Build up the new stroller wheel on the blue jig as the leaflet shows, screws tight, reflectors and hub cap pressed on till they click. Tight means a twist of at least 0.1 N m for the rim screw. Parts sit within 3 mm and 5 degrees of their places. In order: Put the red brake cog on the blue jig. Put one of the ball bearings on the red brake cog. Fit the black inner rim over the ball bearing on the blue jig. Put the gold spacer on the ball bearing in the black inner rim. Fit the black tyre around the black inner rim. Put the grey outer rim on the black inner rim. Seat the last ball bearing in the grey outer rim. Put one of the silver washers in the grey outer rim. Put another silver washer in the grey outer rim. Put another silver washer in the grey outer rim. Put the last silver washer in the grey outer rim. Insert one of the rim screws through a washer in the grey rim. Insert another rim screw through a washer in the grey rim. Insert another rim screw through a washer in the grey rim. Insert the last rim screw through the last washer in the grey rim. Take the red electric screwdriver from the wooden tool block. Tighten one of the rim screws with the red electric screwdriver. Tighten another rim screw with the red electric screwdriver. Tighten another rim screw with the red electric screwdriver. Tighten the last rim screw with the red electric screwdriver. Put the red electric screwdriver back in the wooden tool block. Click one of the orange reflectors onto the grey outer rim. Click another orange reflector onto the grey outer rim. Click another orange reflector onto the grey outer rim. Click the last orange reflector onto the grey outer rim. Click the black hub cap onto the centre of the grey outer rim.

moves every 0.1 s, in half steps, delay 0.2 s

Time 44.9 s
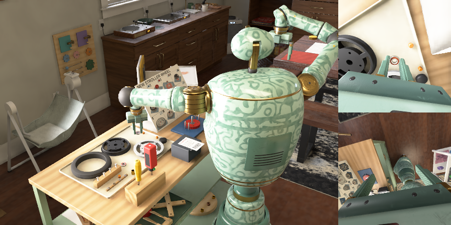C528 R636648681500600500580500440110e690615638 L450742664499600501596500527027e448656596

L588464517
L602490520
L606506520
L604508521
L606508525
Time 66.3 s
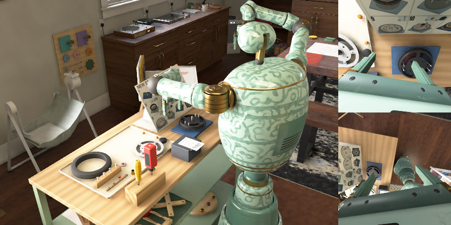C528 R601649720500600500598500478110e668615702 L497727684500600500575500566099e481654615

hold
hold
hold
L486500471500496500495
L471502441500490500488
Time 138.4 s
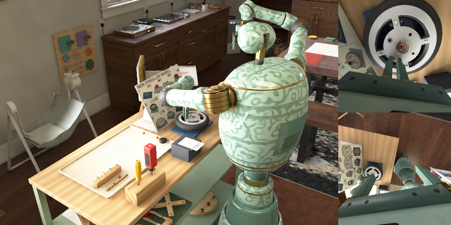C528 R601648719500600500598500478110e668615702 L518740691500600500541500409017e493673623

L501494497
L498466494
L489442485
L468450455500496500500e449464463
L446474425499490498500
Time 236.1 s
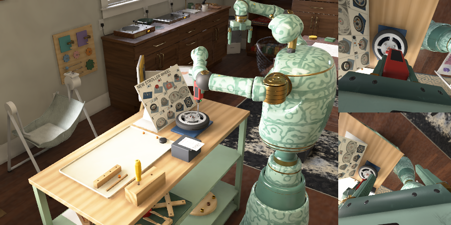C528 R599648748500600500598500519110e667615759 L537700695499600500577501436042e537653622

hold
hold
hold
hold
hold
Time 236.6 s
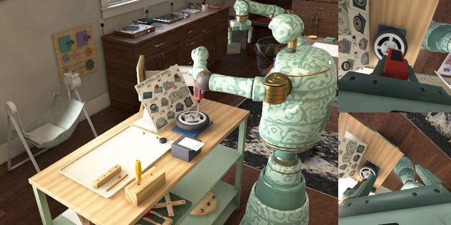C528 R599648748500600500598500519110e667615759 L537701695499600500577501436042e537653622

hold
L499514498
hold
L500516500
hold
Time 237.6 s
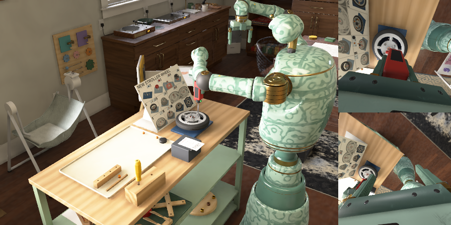C528 R599648748500600500598500519110e667615759 L536701695500600500577500436042e537653622

hold
hold
L500514500
hold
L500516500
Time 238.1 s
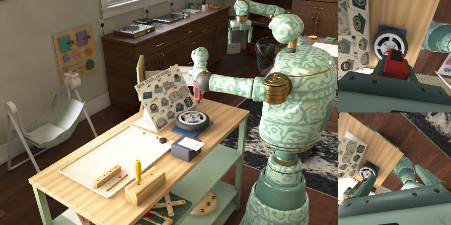C528 R599648748500600500598500519110e667615759 L537701694499600501577501436042e537653622

hold
hold
hold
hold
L501514497
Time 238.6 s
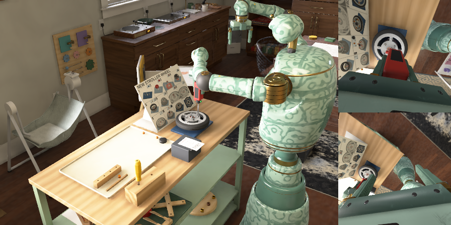C528 R599648748500600500598500519110e667615759 L536702695500600500577500436042e537653622

hold
hold
hold
L500516500
hold
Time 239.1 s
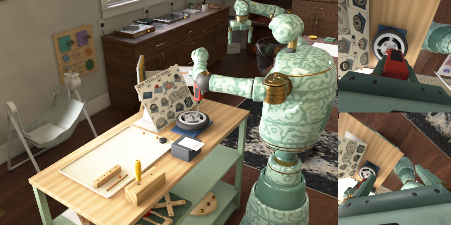C528 R599648748500600500598500519110e667615759 L537702694499600501578501437042e537654622

hold
L500514500499496498500
L500514500499488498500
L500512500500480500500
L502510499502480499500
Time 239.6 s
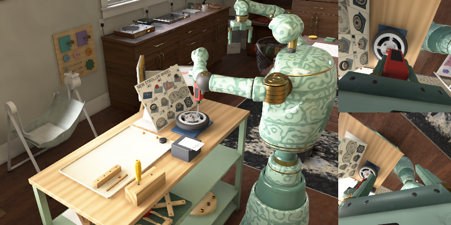C528 R599648748500600500598500519110e667615759 L536702695500600500580500441042e537653622

L499506498502486499500
L500502500
L500492500
L500480500
L493470505500504500500
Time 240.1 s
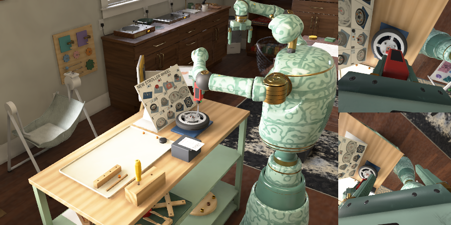C528 R599648748500600500598500519110e667615759 L536702695500600500586501449042e537652622

L485472511500508500500
L474484522500514500500
L464496528500518500500
L465502526500518500500
L472500521501514502500
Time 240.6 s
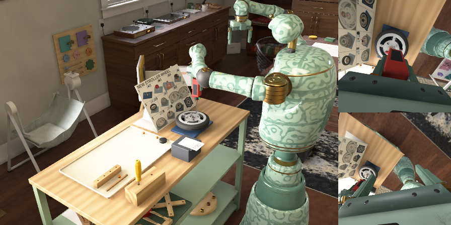C528 R599648748500600500598500519110e667615759 L532697698500600500582500442042e540650627

L485498511501508502500
L497498503
hold
hold
hold
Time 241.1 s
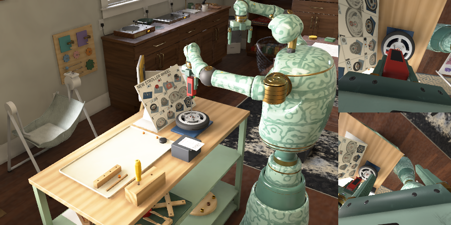C528 R599648748500600500598500519110e667615759 L527698702500600501577500436042e542651631

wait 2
L499500498
L497506499
L498510501
L500510500
L502510499
L502512499
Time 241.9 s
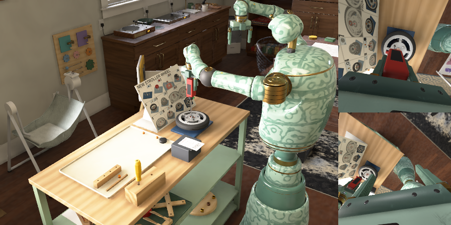C528 R599648748500600500598500519110e667615759 L526700702500600501577500436042e543652631

L500514500500498500500
hold
L499516498
hold
hold
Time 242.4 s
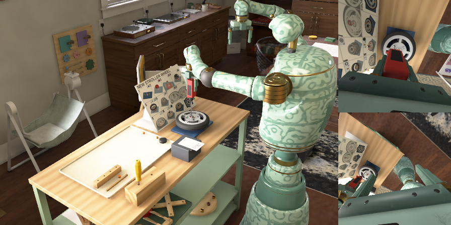C528 R599648748500600500598500519110e667615759 L527701702500600501577500436042e543653631

hold
hold
L500516500
hold
hold
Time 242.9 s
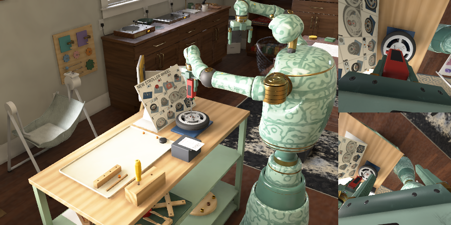C528 R599648748500600500598500519110e667615759 L527701702500600501577500436042e543653631

hold
hold
L500516500
hold
hold
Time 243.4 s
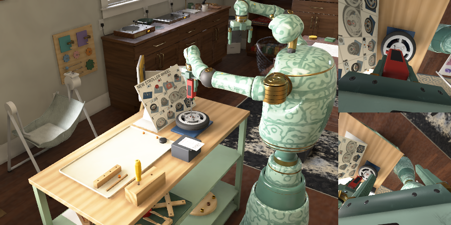C528 R599648748500600500598500519110e667615759 L527701702500600501577500436042e543653631

hold
hold
L499516498
hold
hold
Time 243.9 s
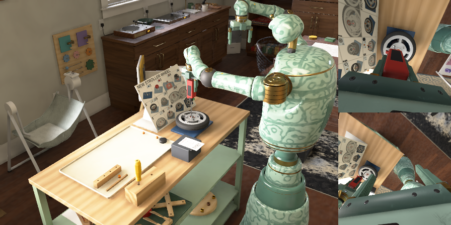C528 R599648748500600500598500519110e667615759 L527701702500600501577500436042e543653631

hold
hold
L500516500
hold
hold
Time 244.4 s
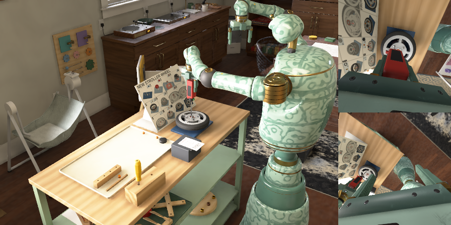C528 R599648748500600500598500519110e667615759 L527702702500600500577500436042e543653631

hold
hold
L499514498
hold
L500516500
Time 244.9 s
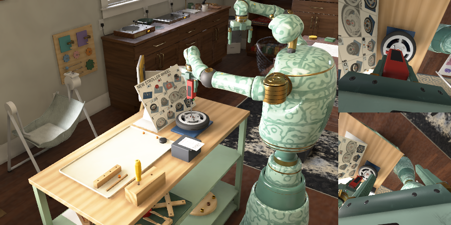C528 R599648748500600500598500519110e667615759 L527702702500600500578500437042e543653631

hold
hold
hold
hold
hold
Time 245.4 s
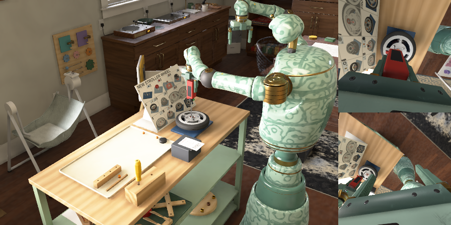C528 R599648748500600500598500519110e667615759 L527702702500600501579500438042e543653631

hold
L500514500
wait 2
L500514500500496500500
L500512500500488500500
L499512498502484499500
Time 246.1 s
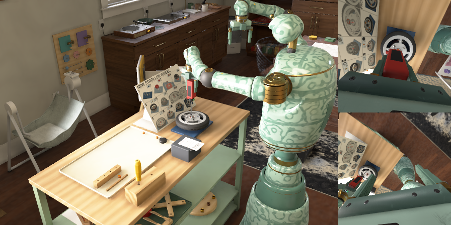C528 R599648748500600500598500519110e667615759 L527702702500600500580500440042e543653631

L499510498502482499500
L500506500
L500500500499494498500
L500490500
L499480498500500500500
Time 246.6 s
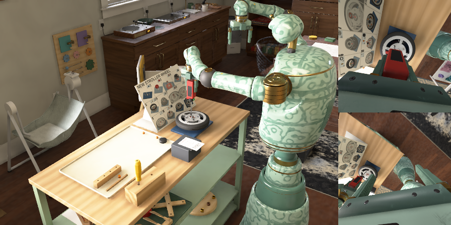C528 R599648748500600500598500519110e667615759 L526702702500600501585500448042e543653631

L496472491501504502500
L490474482500508500500
L479484472500512500500
L471496462500516500500
L473502462500514500500
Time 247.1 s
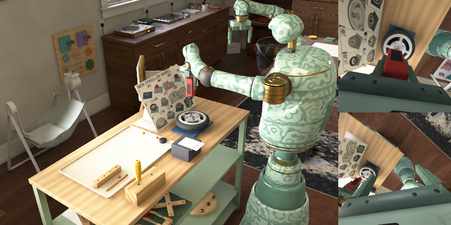C528 R599648748500600500598500519110e667615759 L524697699500600501582500443042e540651628

L479502470499512498500
L489500483
L498498494500502500500
hold
hold
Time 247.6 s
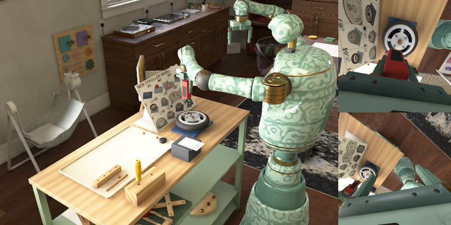C528 R599648748500600500598500519110e667615759 L519698692501600501577500436042e537652622

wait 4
L501496497499502503500
hold
hold
hold
L499502498
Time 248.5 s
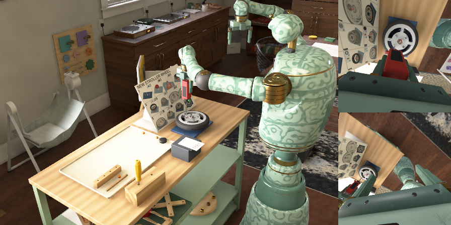C528 R599648748500600500598500519110e667615759 L519698692500600500577500436042e537652622

L499508498
L501510497
L502510499
L502512499
L502514499501500497500
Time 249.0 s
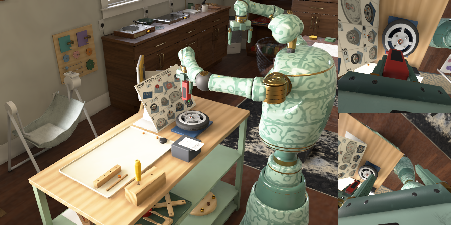C528 R599648748500600500598500519110e667615759 L519700692500600500577500436042e537653622

hold
L500516500
hold
hold
L498516496
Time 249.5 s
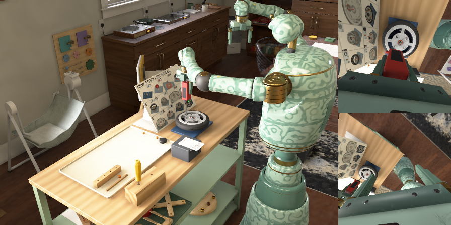C528 R599648748500600500598500519110e667615759 L520700692501600501577500436042e537654622

hold
L498514501501500502500
hold
L501514497
L498516496
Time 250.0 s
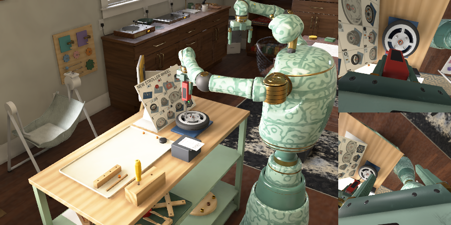C528 R599648748500600500598500519110e667615759 L520700692502600501577499436042e537654622

hold
L500514500
hold
L497514497
L498516501
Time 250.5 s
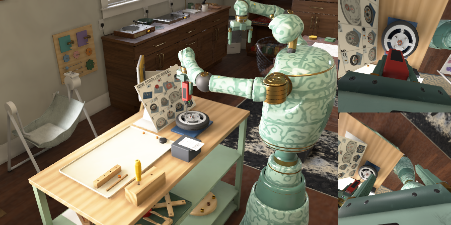C528 R599648748500600500598500519110e667615759 L519701692502600500577499436042e537654622

L502514499
hold
L497516497
hold
hold
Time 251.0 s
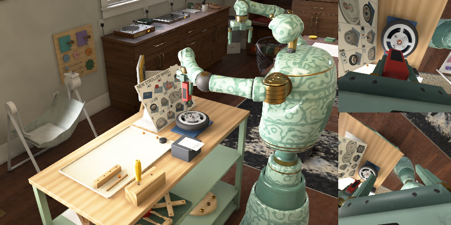C528 R599648748500600500598500519110e667615759 L519701692500600500577500436042e537654622

hold
hold
L497514499
L502514499
L502516499
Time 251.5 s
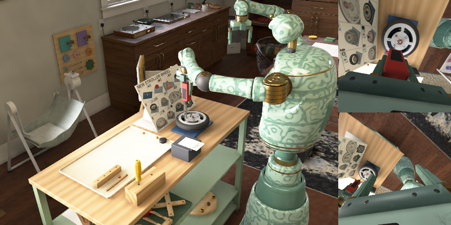C528 R599648748500600500598500519110e667615759 L519701692499600501577501436042e537654622

hold
hold
hold
hold
hold
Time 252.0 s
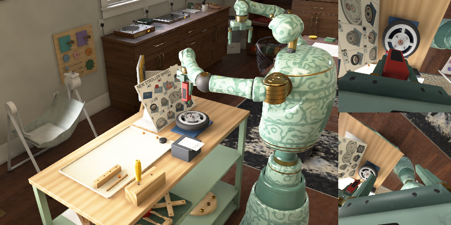C528 R599648748500600500598500519110e667615759 L519701692499600501577501436042e537654622

hold
hold
hold
hold
hold
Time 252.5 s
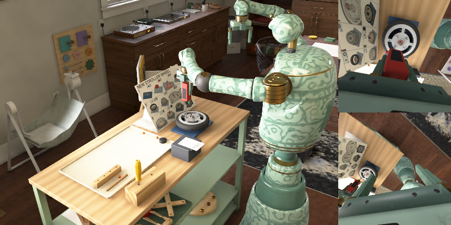C528 R599648748500600500598500519110e667615759 L519701692499600501577501436042e537654622

hold
hold
hold
hold
L501518497
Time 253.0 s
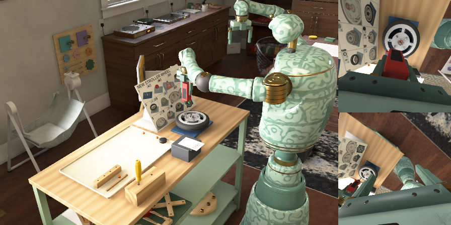C528 R599648748500600500598500519110e667615759 L519701692499600501577501436042e537654622

hold
hold
L501516497
hold
hold
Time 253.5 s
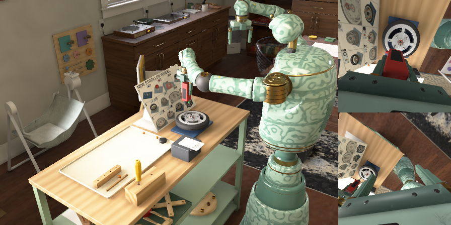C528 R599648748500600500598500519110e667615759 L519701692499600501577501436042e537654622

hold
hold
hold
hold
hold
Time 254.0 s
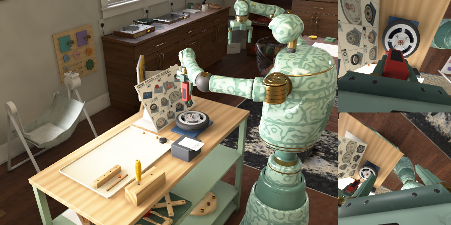C528 R599648748500600500598500519110e667615759 L519701692499600501577501436042e537654622

hold
L501518497
hold
hold
hold
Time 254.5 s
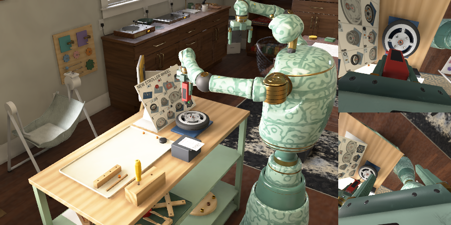C528 R599648748500600500598500519110e667615759 L519701692499600501577501436042e537654622

hold
L501516497
hold
hold
hold
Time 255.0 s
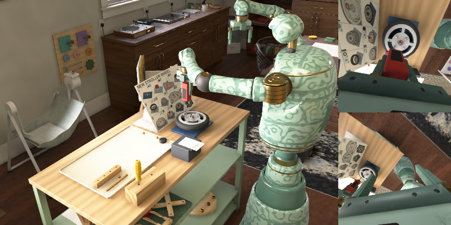C528 R599648748500600500598500519110e667615759 L519701692499600501577501436042e537654622

L501516497498496496500
L500516496498492496500
L501514497499490498500
L501512497497492499500
L501508497497494497500
